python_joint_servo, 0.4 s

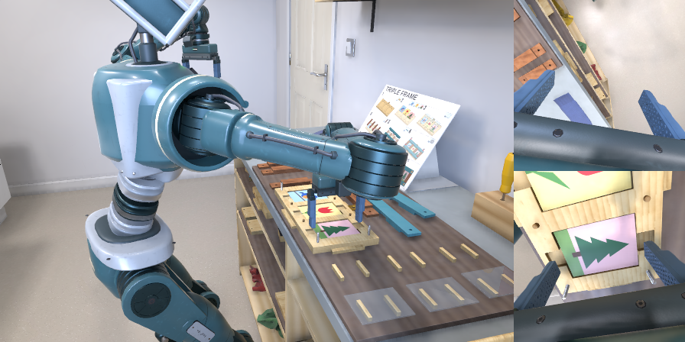R joints 78 65 -90 124 -101 87 -10, 359 -264 56, -3 -5 -100, 94 -34 -1, 110. L joints 135 76 -97 120 -60 115 -102, 302 331 326, 0 -1 -100, -47 88 -1, 110. Torso joints 378. Base. Camera -243 -872 515, 49 79 -36, 84 -54 -2
right.servo_j([1.355, 1.128, -1.573, 2.158, -1.759, 1.514, -0.179])
right.gripper.move(0.110)
left.servo_j([2.357, 1.334, -1.699, 2.098, -1.049, 2.007, -1.775])
left.gripper.move(0.110)
torso.move(0.378)
base.move(0.000, 0.000, 0.000)

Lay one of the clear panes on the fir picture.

right.servo_j([1.379, 1.393, -1.521, 2.253, -1.695, 1.526, -0.355])
